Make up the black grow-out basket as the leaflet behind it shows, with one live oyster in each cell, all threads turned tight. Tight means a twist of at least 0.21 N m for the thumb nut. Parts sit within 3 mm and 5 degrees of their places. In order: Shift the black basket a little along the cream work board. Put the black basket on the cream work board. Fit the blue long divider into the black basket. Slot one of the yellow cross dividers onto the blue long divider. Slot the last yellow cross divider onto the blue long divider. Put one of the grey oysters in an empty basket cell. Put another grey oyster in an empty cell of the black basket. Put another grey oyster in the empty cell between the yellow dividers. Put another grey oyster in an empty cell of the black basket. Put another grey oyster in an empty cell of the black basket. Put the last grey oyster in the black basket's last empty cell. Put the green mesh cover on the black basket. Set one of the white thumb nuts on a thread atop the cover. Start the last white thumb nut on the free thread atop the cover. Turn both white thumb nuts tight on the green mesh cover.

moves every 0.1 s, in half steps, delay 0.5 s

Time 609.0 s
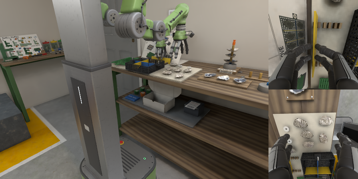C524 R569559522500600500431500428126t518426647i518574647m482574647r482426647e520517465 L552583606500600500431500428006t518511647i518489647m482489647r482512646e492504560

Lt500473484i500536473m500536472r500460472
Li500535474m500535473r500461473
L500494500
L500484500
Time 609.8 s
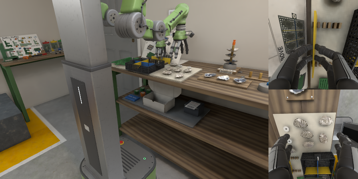C524 R569559522500600500431500428126t518426647i518574647m482574647r482426647e520517465 L552583606500600500431500428000t518509645i518495645m482495645r482509645e492504561

L496446498e500488500
L497456500
L496474498
L498486497
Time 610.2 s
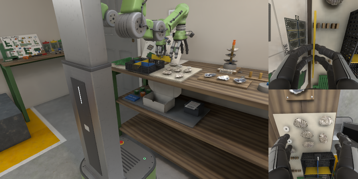C524 R569559522500600500431500428126t518426647i518574647m482574647r482426647e520517465 L552577606500600500431500428000t518509645i518495645m482495645r482508645e491502560

hold
hold
hold
L490498490500508500500
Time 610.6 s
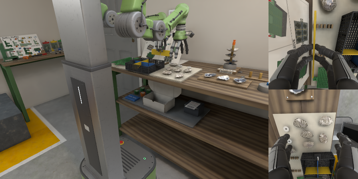C524 R569559522500600500431500428126t518426647i518574647m482574647r482426647e520516465 L552566606500600500431500428000t518509645i518495645m482495645r482509645e490501559

L483498480500518500500
L477498467500530500500
L470498458500540500500
L462498446500550500500
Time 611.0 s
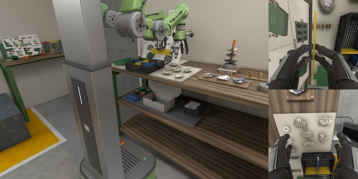C524 R569559522500600500431500428126t518426647i518574647m482574647r482426647e520516465 L552565606500600500431500428000t518509645i518495645m482495645r482509645e490500559

L457498440500558500500
L454498435500562500500
L454498432498564501500
L454500432500564503500
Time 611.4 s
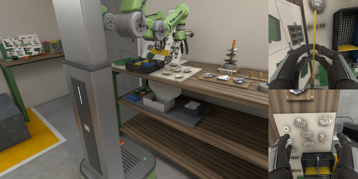C524 R569559522500600500431500428126t518426647i518574647m482574647r482426647e520516465 L549565601500600500420500440000t518509645i518495645m482495645r482509645e487504556

L455500434500564503500
Re501498502 L454500435498564501500e457532460
L454500435498564501500
L455500436498562501500
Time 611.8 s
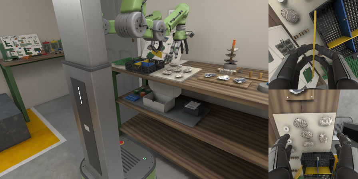C524 R569559522500600500431500428126t518426647i518574647m482574647r482426647e520516465 L541564591501600501404501473000t518509645i518495645m482495645r482509645e477513547

L459498439498560501500
L465500447500552503500m500535475e463504472
Re502506503 L471502459500540503500e468496476
L480510472498526501500e477496485
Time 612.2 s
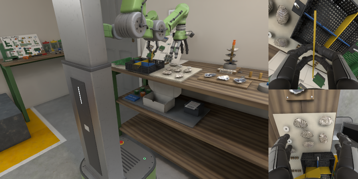C524 R569559522500600500431500428126t518426647i518574647m482574647r482426647e520516465 L530564575501600501403501525000t518509645i518495645m482495645r482509645e467519537

L490516485498514501500e487502492
L495510493
hold
L499500498
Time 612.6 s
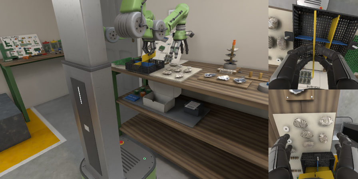C524 R569559522500600500431500428126t518426647i518574647m482574647r482426647e520516465 L523564564501600501419500558000t518509645i518495645m482495645r482508645e457523529

hold
hold
hold
L500500497
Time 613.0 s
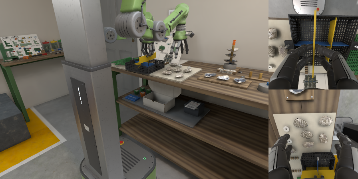C524 R569559522500600500431500428126t518426647i518574647m482574647r482426647e520517466 L520566560500600500427500568000t518509645i518495645m482495645r482508645e454523526

L504502495
L503504493
L503506493500498500500
L499508496
L499510498
L499510498
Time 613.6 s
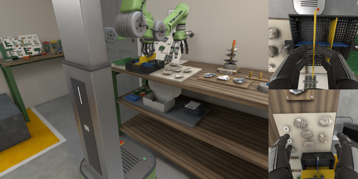C524 R569559522500600500431500428126t518426647i518574647m482574647r482426647e520517466 L521567560500600500427500568000t518509645i518495645m482495645r482508645e454523526

L499510498
L497510500
L497510500
L499510498
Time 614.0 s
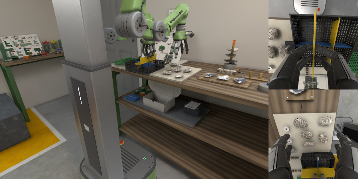C524 R569559522500600500431500428126t518426647i518574647m482574647r482426647e520517466 L522568559499600500426500568000t518509645i518495645m482495645r482508645e454524526

L500510500
L500510500
L497510500
L497510500
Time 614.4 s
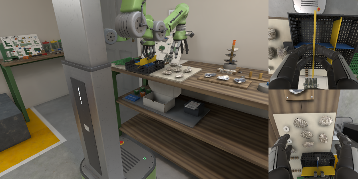C524 R569559522500600500431500428126t518426647i518574647m482574647r482426647e520517466 L521571559500600500426500568000t518509645i518495645m482495645r482508645e454525526

L497510500
L499510498
L499510498
L499510498
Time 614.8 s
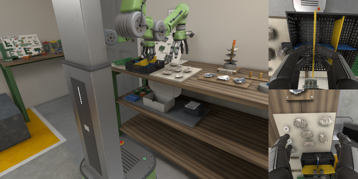C524 R569559522500600500431500428126t518426647i518574647m482574647r482426647e520517466 L522573559499600500426500568000t518509645i518495645m482495645r482508645e454526526

L499510498
L499512498
L499512498
L499510498
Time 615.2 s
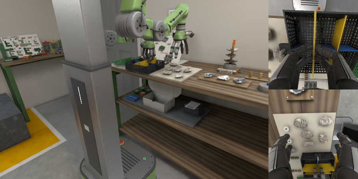C524 R569559522500600500431500428126t518426647i518574647m482574647r482426647e520517466 L522576559499600500426500568000t518509645i518495645m482495645r482508645e454527526

L499510498
L499510498
L499510498
L499508498t500474484i500534475m500534476r500461472
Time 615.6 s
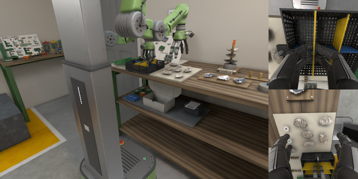C524 R569559522500600500431500428126t518426647i518574647m482574647r482426647e520517466 L521578559499600500426500568000t518509645i518495645m482495645r482509645e454528526

L499508498
hold
L499498498
hold
